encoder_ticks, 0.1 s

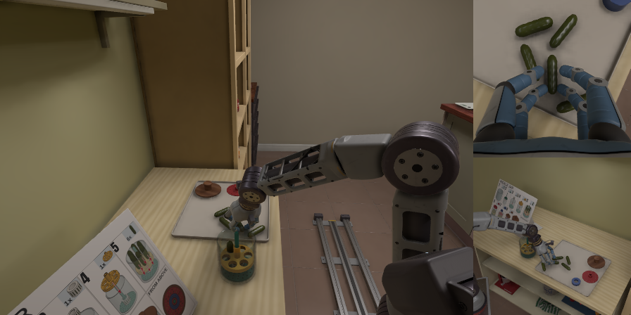R joints -12 3 119 -29 36 146, 827 33 33, 46 -20 -87, -39 -92 0, 23, tips 18 -20 147, 18 19 147, -18 16 149, -18 -15 149. Torso joints 175. Base. Camera 271 539 626, 68 -60 -42, -67 -74 -3
1912,2083,3403,1715,2459,3704,23,18,-20,147,18,19,147,-18,16,149,-18,-15,149,175,0,0,2048

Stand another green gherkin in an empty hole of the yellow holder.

1912,2084,3405,1714,2458,3706,23,18,-19,147,18,19,147,-18,11,148,-18,-9,148,175,0,0,2048
